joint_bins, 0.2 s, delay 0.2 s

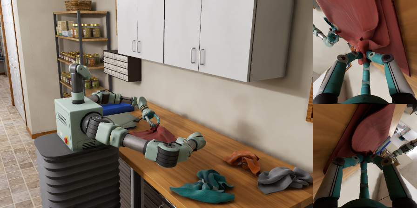R joints 71 63 -79 92 -60 74 73, 483 -222 51, 0 86 -50, -11 50 86, 3, tips 0 -12 143, 7 3 143, -8 2 144. L joints 85 41 -98 66 -47 73 65, 599 138 54, 0 -86 -50, 11 50 -86, 5, tips 0 8 145, 7 -8 145, -13 -2 144. Torso joints 387. Base. Camera -447 -1469 765, 53 80 -28, 84 -55 1

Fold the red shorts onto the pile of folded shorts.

126 129 132 131 126 127 107 36 128 128 128 128 128 128 128 128 128 128 130 131 133 123 126 109 44 128 128 128 128 128 128 128 128 128 128 128 128 128
